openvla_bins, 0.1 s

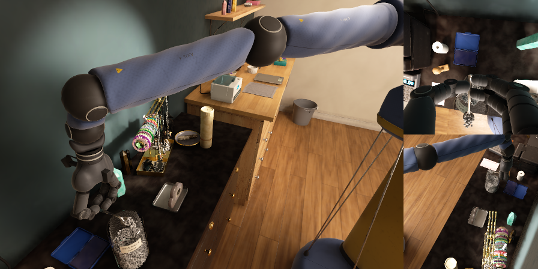R -287 207 651, -11 85 51, 34 -45 83, 0, tips 0 -13 159, 15 10 160, -15 9 160. Camera 1540, 3 -83 -56

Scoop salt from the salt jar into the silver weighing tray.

131 123 134 129 126 126 1 128 128 128 128 128 128 128 128 128
